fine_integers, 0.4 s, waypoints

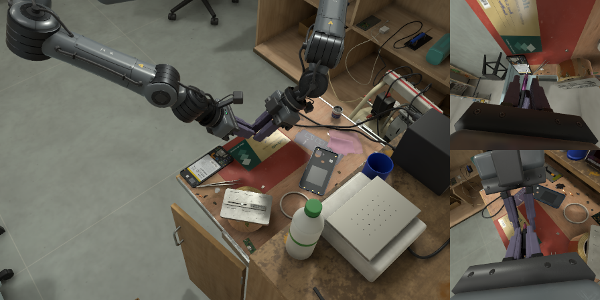R 509 186 890, 0 71 -71, 100 0 0, 11. L 509 217 872, 0 -68 -74, 100 0 0, 24. Camera 1137 -42 1696, -58 15 -80, 27 96 -1
50907,18605,88953,-17610,-17601,-7271,1129,50926,21670,87178,17849,17890,-6953,2376

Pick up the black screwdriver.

50940,18396,88959,-17612,-17605,-7288,0,50907,23475,89174,17807,18000,-6858,2377
